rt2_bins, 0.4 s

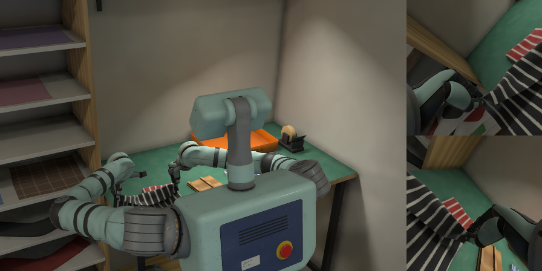R 646 -103 79, 6 0 -100, 100 -1 6, 0, tips 11 27 104, 17 37 104, 4 39 104. L 649 125 93, 5 0 -100, -100 1 -5, 0, tips 12 -28 104, 17 -39 104, 3 -43 103. Base. Camera -703 543 1013, 78 -44 -44, -48 -88 2

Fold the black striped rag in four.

0 120 126 120 128 132 128 255 128 128 128 128 128 128 128 128 128 112 129 115 127 132 128 255 128 128 128 128 128 128 128 128 128 128 128 128
